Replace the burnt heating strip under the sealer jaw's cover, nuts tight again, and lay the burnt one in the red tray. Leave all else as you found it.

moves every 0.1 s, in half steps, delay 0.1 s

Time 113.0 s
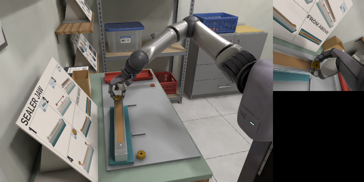C530 R478613430502600500403502524023t513521604i520556605m506557606r492537547e560551468

Rt497513497i499495499m499492497
hold
hold
hold
R502498498500504502500t498509498i499497499m500494498
R502498498500510502500t499503499i500499499m500498499
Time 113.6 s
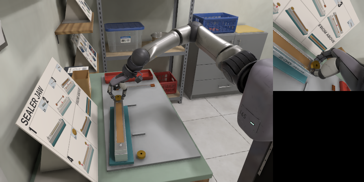C530 R478613430501600500400501507022t513521605i520555605m505556606r492537547e563555470

R500498498500530500500t500499500i500501500m500501500
R500498498498554500500t500498500i500502500m500502500
R500498498498588500500t500497500i500503500m500503500
R500498498500616502500t500496500i500504500m500504500
R498496498502636502500t500495500i500506500m500506499r500499503
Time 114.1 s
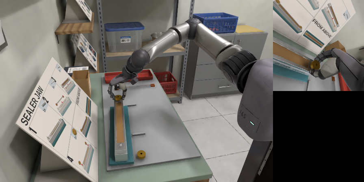C530 R478613430502600499408502540028t513519605i520559605m506560606r492537547e556547464

R499496496502644502500r500498505
R499498496502646502500m500503499r500498506e411474402
R500498498502646500500r500499505
R502498498502646500500
R502498498502644500500m500499500
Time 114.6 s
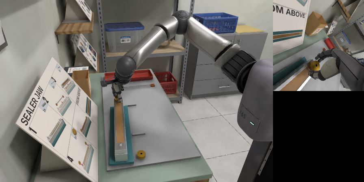C530 R478613430501600499487501599037t513515605i520564605m506565605r492534554e538541444

R503498496502644500500r500499501
R502498498500644500500
R502498498500646500500
R504498499500646500500
R504498499500646500500
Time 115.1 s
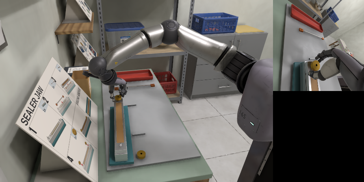C530 R478613430500600499579501561037t513514605i520564605m506564605r492533555e528549434

R504498499500646500500
R504498499500646500500
R504498501500644500500
R502498500500644500500
R502498498500646500500
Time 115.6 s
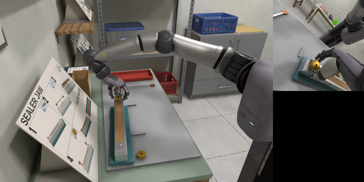C530 R478613430499600500593501463037t513514605i520564605m506564605r492533555e529556439

R504498499500646498500e573506608
R505496497500648500500
R503496496498648500500
R503494496498640502500
R503496494498600502500
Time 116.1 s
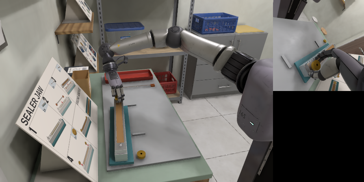C530 R478613430500600502515502401037t513514605i520564605m506564605r492533555e546556460

R503496494498554502500
R501498494
hold
hold
hold
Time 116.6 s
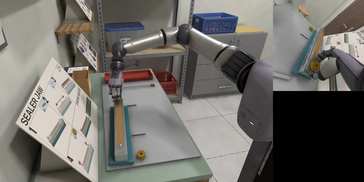C530 R479613430500600500481500402037t513514605i520564605m506564605r492533555e552556464

R502498498500498500500t500505500i500495500m500496500
R500498500500494500500
R500498500500492500500t500505500m500496500
R500498500500488500500t500504500i500496500m500496500
R502498498500476500500t500504500i500496500m500496500
R502498498500460500500t500503499i500499500m500499500
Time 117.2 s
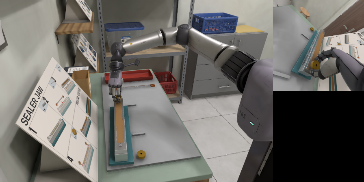C530 R478613430500600500485500401027t513519605i520559605m506559605r492533555e551556464

R500498498500424500500t500510498i499497499m500497499r500501499
R500500500502392500500t501517495i499493498m499493497r500500497
R500498498500366502500t501519494i499491498m499491497
R501498496500356500500t500519494i499490497m499489496r500500498
R501498496500354500500r500500498
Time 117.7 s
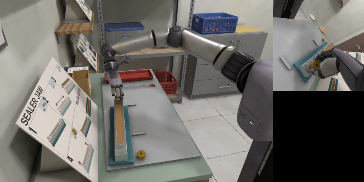C530 R478613430499600501548501412021t514523604i520556605m505558605r492534553e535557450

R501498496500354498500r500500498
R501496496500352498500i499491498r500500498
R501496496500352498500
R499496496502352500500r500500498e492456458
R501496496502352500500
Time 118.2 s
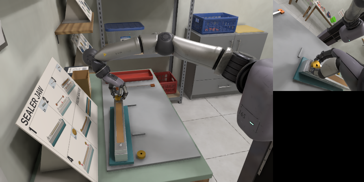C530 R478613430500600499600500497021t515523604i520555605m504557604r492534550e526556435

R500496498502352500500e519430493
R500496498502352500500t498518494m501491497r500501498
R502496498500352500500
R502496498500352500500t498517495i498492498
R502496498500352500500t498516495i498493498m500491497r500501499
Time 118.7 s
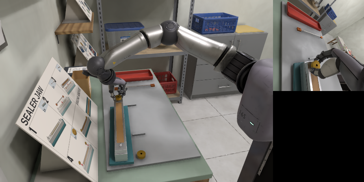C530 R478613430500600499552500585021t513523604i520555605m506557605r492535547e532543437

R503496496500352502500t498516495i499494498m499492497
R503496496500352502500t499515496i499495499m499493498r500501500
R505496497500352502500t499514496i500496499m500494498
R505496497500352502500
R505498497500352502500t501513496i500497499e597558611
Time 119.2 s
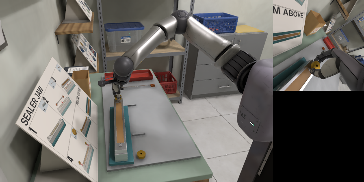C530 R478612430501600500452501588022t512522604i520555605m505557605r492536547e547540454

R504498499500352502500t501512497
R504496499500360502500m499495498
R502492498499398504500t500515496i499495499m499493498
R500488498t500518495i498494498m499492497
R500480498500478502500i498493498m500491497
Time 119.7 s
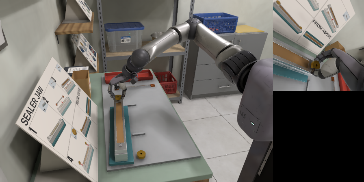C530 R478612430501600500402501519022t513522604i521555605m505557605r492536547e561552468

R500476498t500518494i498492497m500489496
R500474498t500518495i499492498m500490496
R500474498
hold
R501488496t502517495i499493498
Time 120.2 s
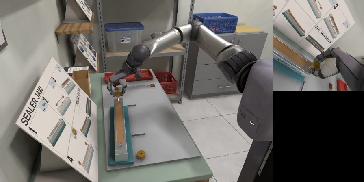C530 R478608430501600501400500509021t511523604i520555605m505557605r492536547e564553470

Rt502515496i499495499m500492498
Rt502513497
Rt502512497i499496499m500493498
Rt502510498i499496499m499493498
R501498508500504500500t501507498i500498499m499495498
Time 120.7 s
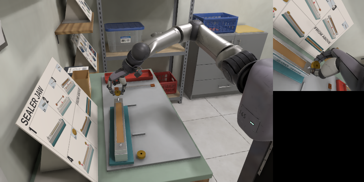C530 R478607430501600500400500510022t512522605i520555605m506558606r492536547e564553470

R498498526500508500500t501506498
R496498556500518500500t501506499i500498500r500500501e518542517
R493500590500528500500t501509498i499497500m500494498e525560522
R494522598500534500500t501515496i499494499m500492497e525568522
R496556582500530500500t501520494i499492497m500490496
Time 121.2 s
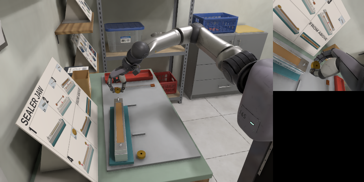C530 R477607439500600500402500520022t513522605i520555605m505557605r492536548e567561472

R499588548502524500500t501517495i499493498
R499606520502516500500t501515496i499494498m500491497r500500499
R501598504502512500500t501514496
R502574500500506502500
R502546498t501513497i499495499m500492497
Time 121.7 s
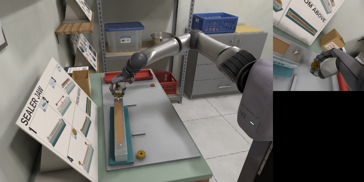C530 R477625448501600500406501534021t512522604i520555605m505557605r492536547e565564472

R502522498
hold
Rt501512497i499496499m500493498
Rt501510498m500494498
Rt501509498i499497499
Rt501506499i500498500m500496499
R500498498t500502500i500499500m500499500
R500496498t500499500i500501500m500501500
R500494498t500498500i500502500m500502500
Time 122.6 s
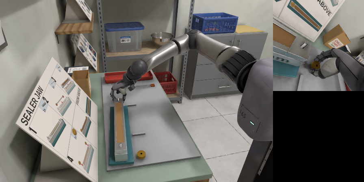C530 R477629448500600500406500535024t512521605i520556606m505558606r492536547e565564472

R500490498t500497500i500503500m500503500
R500478498t500496500i500504500m500504500
R500460498t500489500i500512500m500511500r500499504
R500426498500502500500t500484500i500517500m500515500
R501400492500510498500r500499504
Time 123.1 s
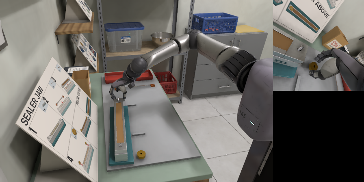C530 R477623448500600500406500535045t512511605i520567606m505569606r492535550e566564473

R505396468500544498500r500499505
R506412442500582498500
R507444420502614498500t501499500
R507472408502630500500
R508490404502636500500r500500501
